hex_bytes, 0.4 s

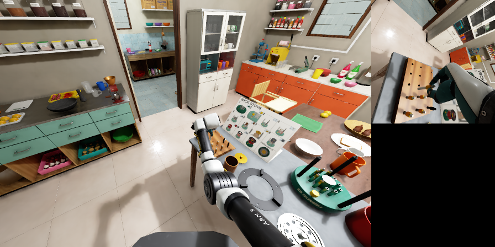R 172 579 597, 29 96 2, -4 0 100, 1, tips 15 34 123, 17 56 125, 7 44 66, -10 41 58, -21 40 53. Base. Head -1 39. Camera 727, 0 64 77, 100 0 0

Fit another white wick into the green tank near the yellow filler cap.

5735ED74188F808A28FEF80080080080080080080180E7E77F480C7F77FB80E7E4800800800800800
